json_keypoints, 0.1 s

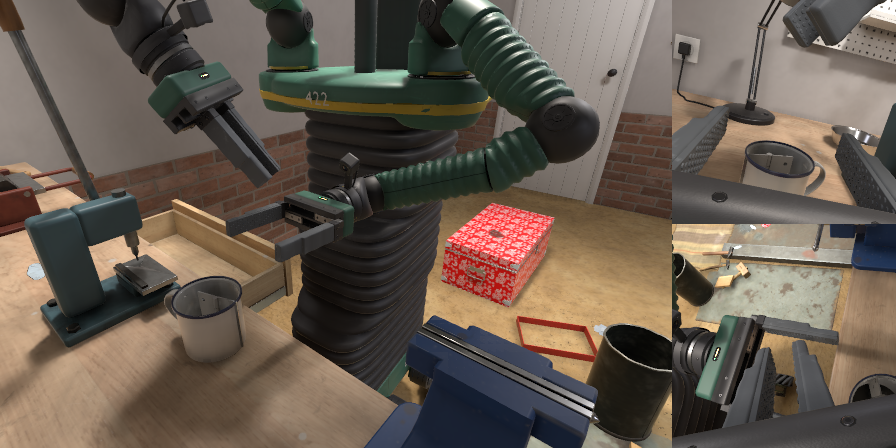R 496 143 1102, -29 54 -79, 93 36 -9, 18. L 518 142 1013, 99 -8 6, -8 -100 1, 97. Base. Camera 818 501 1253, -72 -54 -44, -59 80 -2
{"right": {"points": [530.7, 78.5, 1197.4, 478.5, 135.9, 1103.9, 513.6, 149.6, 1100.4]}, "left": {"points": [398.4, 151.7, 1006.1, 512.9, 83.5, 1013.4, 522.7, 199.8, 1012.8]}, "base": [0.0, 0.0, 0.000]}

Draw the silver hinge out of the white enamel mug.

{"right": {"points": [561.5, 92.9, 1173.8, 519.3, 136.6, 1068.5, 554.9, 149.6, 1066.5]}, "left": {"points": [400.1, 136.0, 991.3, 519.2, 75.9, 989.0, 520.8, 192.6, 987.7]}, "base": [0.0, -0.2, 0.000]}
